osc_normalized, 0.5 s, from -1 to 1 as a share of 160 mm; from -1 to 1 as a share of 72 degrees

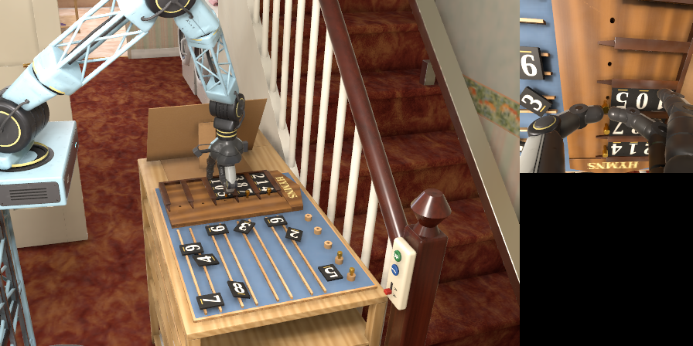R 602 173 73, 0 5 -100, -12 99 5, 6, tips 0 -17 158, 30 95 176, 0 13 160, -30 95 176. Camera 387 -1372 936, 18 87 -46, 98 -19 3

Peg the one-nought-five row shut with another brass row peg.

[-0.003, 0.037, -0.052, 0.000, 0.000, 0.000, 1.00, 0.000, 0.000, 0.000, 0.000, 0.000, 0.000, 0.000, 0.000, 0.000, 0.000, 0.000, 0.000]
